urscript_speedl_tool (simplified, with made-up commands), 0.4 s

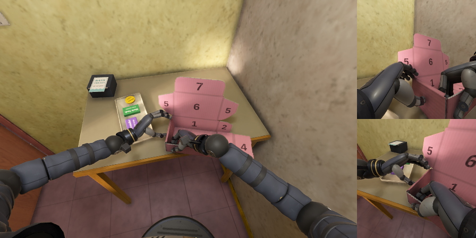R -21 603 311, -55 83 -15, -21 4 98, 0, tips 17 41 124, 21 56 125, 6 53 125, -13 48 121, -27 51 109. L -51 570 399, 87 47 16, -20 63 -75, 61, tips 13 -8 125, 21 -85 126, 4 -85 125, -13 -86 122, -27 -87 109. Base. Head 3 52. Camera 1442, 0 79 61, 100 0 0

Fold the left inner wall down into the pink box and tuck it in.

right: speedl(in_tool([0.001, 0.001, -0.001, 0.01, 0.01, 0.00]), a=5)
right: rq_move(254)
right: set_thumb([0.000, 0.000, 0.000])
right: set_index([0.000, 0.000, 0.000])
right: set_middle([0.000, 0.000, 0.000])
right: set_ring([0.000, 0.000, 0.000])
right: set_little([0.000, 0.000, 0.000])
left: speedl(in_tool([-0.024, 0.005, -0.007, 0.14, 0.04, -0.70]), a=5)
left: rq_move(97)
left: set_thumb([0.007, 0.004, -0.001])
left: set_index([0.000, -0.005, 0.000])
left: set_middle([0.000, -0.005, 0.000])
left: set_ring([0.000, -0.005, 0.000])
left: set_little([0.000, -0.002, 0.000])
set_base([0.000, 0.000, 0.000])
set_head([0.00, 0.00])
